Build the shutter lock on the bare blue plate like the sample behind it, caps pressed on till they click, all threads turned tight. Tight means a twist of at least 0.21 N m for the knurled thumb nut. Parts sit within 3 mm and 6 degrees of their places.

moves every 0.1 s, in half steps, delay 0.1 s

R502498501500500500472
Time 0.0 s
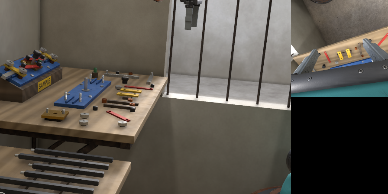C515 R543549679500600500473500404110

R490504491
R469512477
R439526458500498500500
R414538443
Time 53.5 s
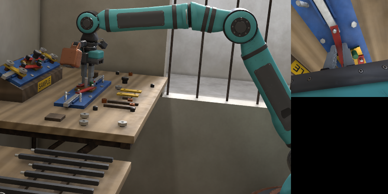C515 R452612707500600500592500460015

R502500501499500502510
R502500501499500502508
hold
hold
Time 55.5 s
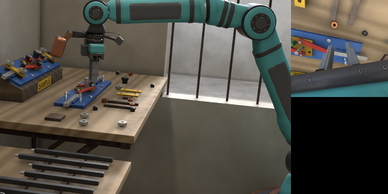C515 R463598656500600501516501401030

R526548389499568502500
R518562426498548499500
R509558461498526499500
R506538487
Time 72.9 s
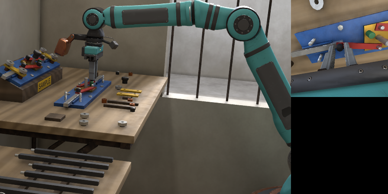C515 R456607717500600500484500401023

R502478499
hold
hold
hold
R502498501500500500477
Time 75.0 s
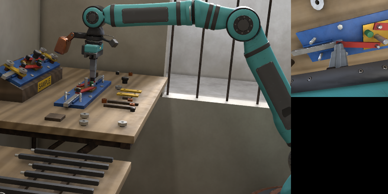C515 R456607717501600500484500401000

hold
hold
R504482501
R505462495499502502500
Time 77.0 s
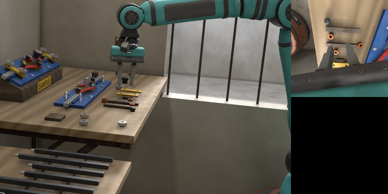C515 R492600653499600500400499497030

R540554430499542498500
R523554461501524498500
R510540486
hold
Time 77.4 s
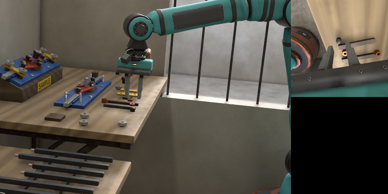C515 R497609644500600501401500516030

hold
R504498501
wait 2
R502508501
R503520503
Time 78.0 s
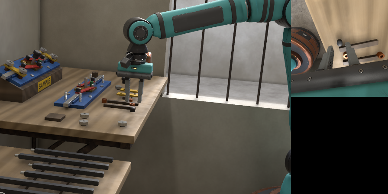C515 R497610644500600501401500516030

R503532503
R503532503
R502526501
R502518501
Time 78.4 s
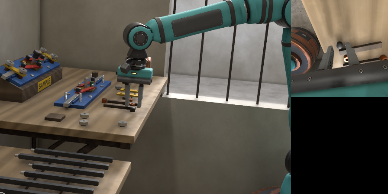C515 R497615644500600501401500516030

R502512501
R502504501499500502470
R502500501
hold
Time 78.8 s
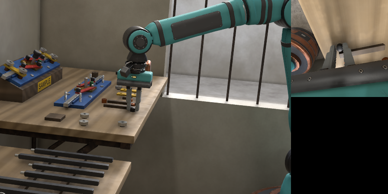C515 R497617644500600500401500516015

hold
R502494501
R502478501
R501456502500496500500
R495428511500482500500
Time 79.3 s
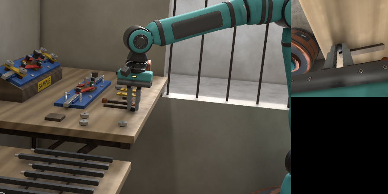C515 R497615644500600500401500516014

R485410525500462500500
R463410550500438500500
R442426575500420500500
R425452598500410500500
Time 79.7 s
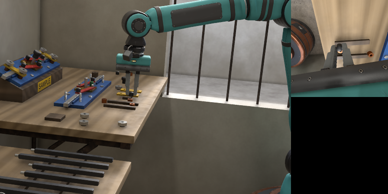C515 R493601650500600500401500488014

R414474609500406500500
R412488615500408500500
R412494617500414500500
R412498617499440502500
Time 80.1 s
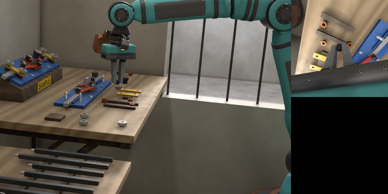C515 R479598667501600500419500441014

R410498616499466502500
R413498613
R419500606
R438514582
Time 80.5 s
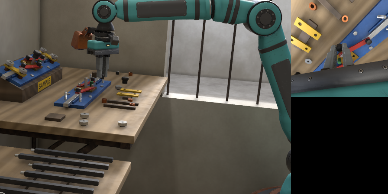C515 R464598685500600499429500430014

R459526557502500501500
R479524530
hold
hold
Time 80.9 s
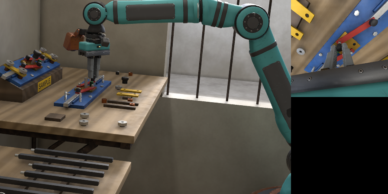C515 R459602692500600500429500430014

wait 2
R502504501
R501510502
R501520502
R501528502
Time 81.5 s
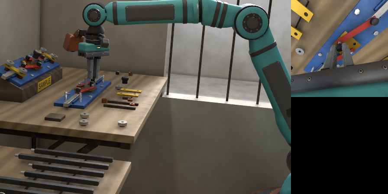C515 R458603692500600500429500430014

R502532501
R502530501
R502520501
hold
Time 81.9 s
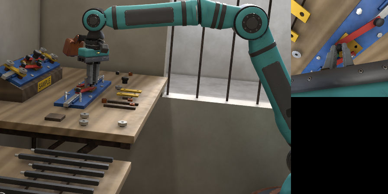C515 R458609693500600500429500430014

hold
hold
R502500501500500500510
R502500501500500500508
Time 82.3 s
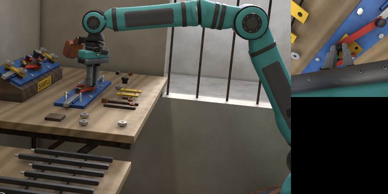C515 R458609693500600500429500430016

hold
hold
R503484503
R501462502
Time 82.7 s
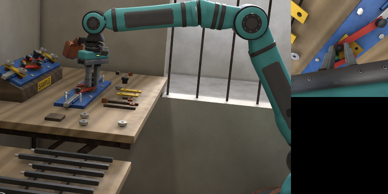C515 R458610692500600500429500430023

R501436502
R502414501
R507412521500498500500
R514424554500494500500
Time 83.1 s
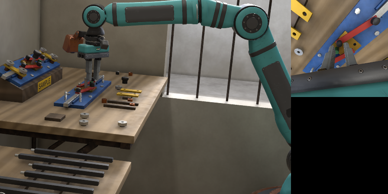C515 R458600693500600500429500430023

R520448595500488500500
R526470623500482500500
R528486638500476500540
R531494643500474500540
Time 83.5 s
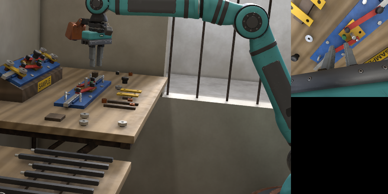C515 R461592707500600500434500425023

R531496643500472500533
R530496645500472500500
R530496645500472500500
R530498645500472500500
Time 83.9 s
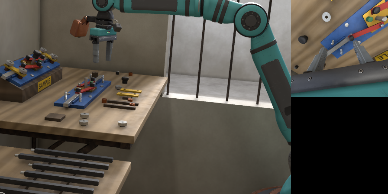C515 R465592729500600500446500416066

R530498645502472501500
R531498643502472501500
R531496643502472501500
R531498643500472500500
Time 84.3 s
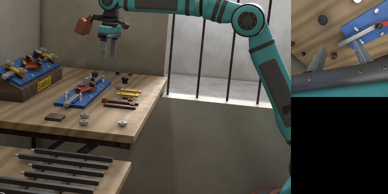C515 R470592753500600500460500408066

R529504643500474500500
R530516641500474500500
R528538626502474501500
R523568604502476501500
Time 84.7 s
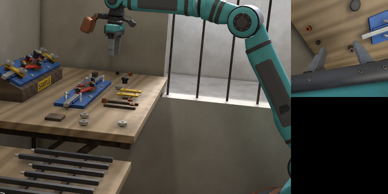C515 R474593776500600499474499403066

R515584573502482501500
R510584540
R506564516
R503536503
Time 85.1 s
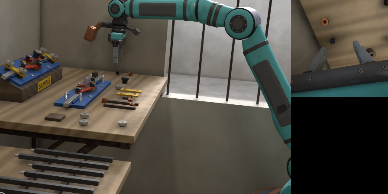C515 R476606788500600500483500401066

hold
R501502498
hold
hold
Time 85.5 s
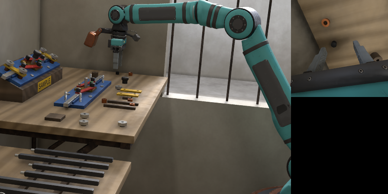C515 R477610788500600500484500401066

hold
hold
R501496496
R500496494
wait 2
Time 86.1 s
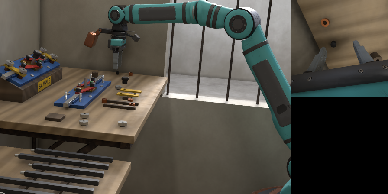C515 R476610788500600500483500401066

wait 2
R501508496500498500500
R501520496
R501530496
R501532496
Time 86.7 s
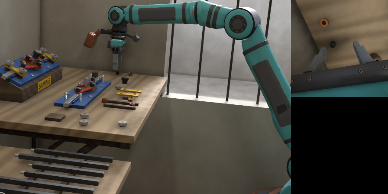C515 R476612787500600500484500401066

R501526496
R501520496
R501510498
R501504498
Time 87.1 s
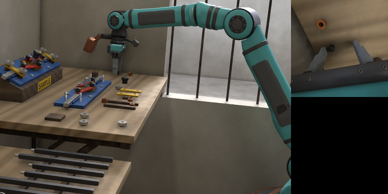C515 R476616787500600500484500401066

hold
R501498498500500500460
R501498498500500500460
R501498498500500500460
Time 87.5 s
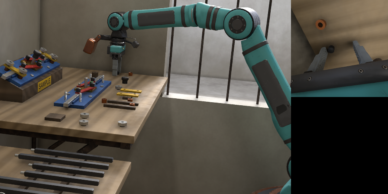C515 R476617787500600500484500401043

R502498499500500500468
R502496499
hold
R501492498
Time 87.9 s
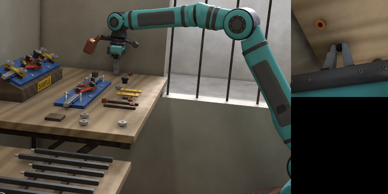C515 R476617787500600500484500401015

R501478498
R501456496
R498428485500498500500
R494408469500494500500
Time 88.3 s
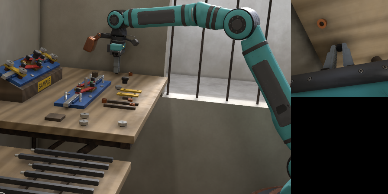C515 R476612787500600500484500401015

R482410437502488501500
R472424407502484501500
R463452380500480500500
R458474366500478500500
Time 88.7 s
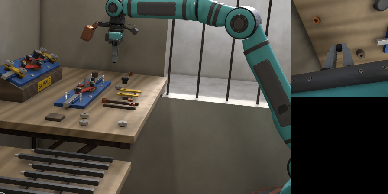C515 R472600775500600501492501400015

R456488359498476499500
R456494359500476500500
R456496357500476500500
R456498359499478502500
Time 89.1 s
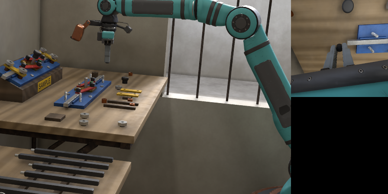C515 R465598753500600501505501400015

R456498359498478501500
R456498359498478501500
R456498359498476499500
R456498359500476500500
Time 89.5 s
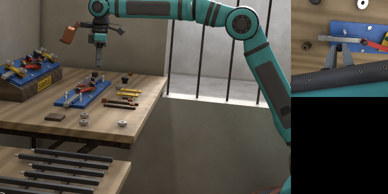C515 R458599730500600500518500402015

R456496359500476500500
R457496362500478500500
R459498364500480500500
R460502373498482499500
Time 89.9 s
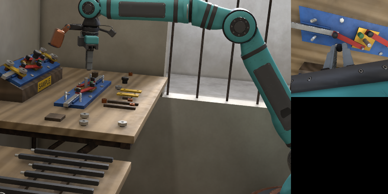C515 R451598708500600501530501405015

R469514400
R479524432498494501500
R491522466
R498514485
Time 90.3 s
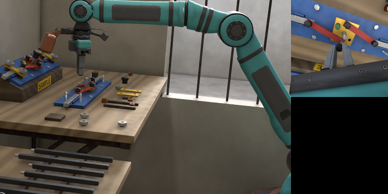C515 R446602695500600500535500406015

hold
hold
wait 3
R503498505
R502498507
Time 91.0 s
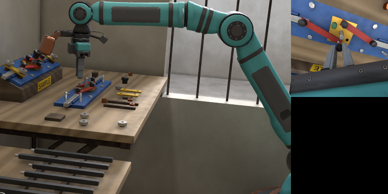C515 R446602694500600500535500406015

hold
hold
hold
R504502501
